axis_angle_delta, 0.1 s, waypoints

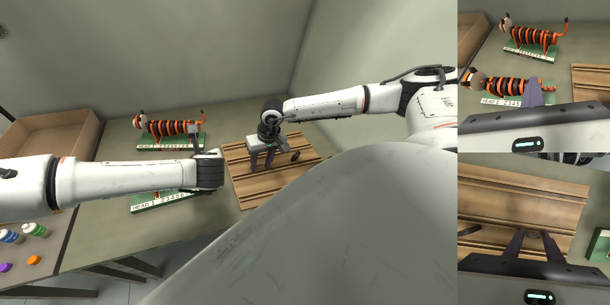R 368 -388 39, 0 0 -100, 39 92 0, 48. L 482 -157 140, 71 -11 -70, -15 -99 0, 0. Base. Head -38 49. Camera 130 -47 588, 52 -40 -76, -61 -79 0

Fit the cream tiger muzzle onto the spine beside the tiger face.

right position: 0.0 0.0 0.0; rotation: -0.83 0.31 -0.46 0.2; gripper: 0.8
left position: 0.0 0.2 -0.5; rotation: 0.32 0.94 0.12 0.8
base: 0.0 0.0 0.0
head: 0.6 -0.1
